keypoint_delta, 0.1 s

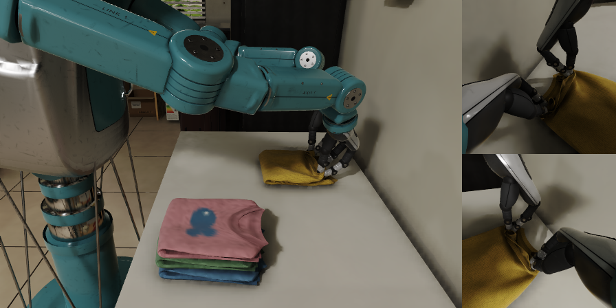R 214 373 688, -36 92 13, 87 28 40, 0, tips 13 41 125, 21 45 124, 4 51 125. L 215 373 792, -36 93 -13, -86 -27 43, 0, tips 15 -42 125, 22 -52 126, 4 -52 124. Base. Camera 1152, 0 44 90, 100 0 0

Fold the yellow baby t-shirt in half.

R500500499502500502502500502t503501499i500508502m501506500 L501500499t501501499i499498499m500493501
